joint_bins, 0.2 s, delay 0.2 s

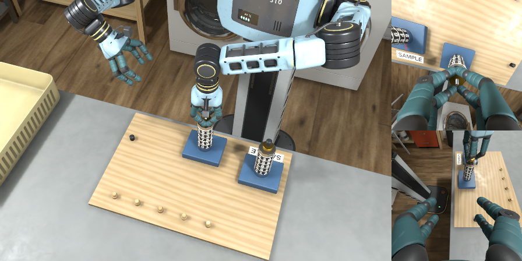R joints 40 64 -19 102 115 -102 27, 422 -259 249, -10 65 -75, 99 15 0, 71, tips 19 -44 131, 19 44 131, -19 44 131, -19 -44 131. L joints 113 8 -111 87 -65 75 4, 449 -28 181, 0 0 -100, 38 -92 0, 0, tips 20 4 130, 19 -7 130, -19 -5 130, -19 6 130. Torso joints 730. Camera 1116 266 1111, -53 -26 -81, -44 90 0

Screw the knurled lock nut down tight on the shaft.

128 128 128 128 128 128 128 164 128 128 128 128 128 128 128 128 128 128 128 128 122 130 134 128 122 132 50 0 128 128 128 128 128 128 128 128 128 128 128 128 128
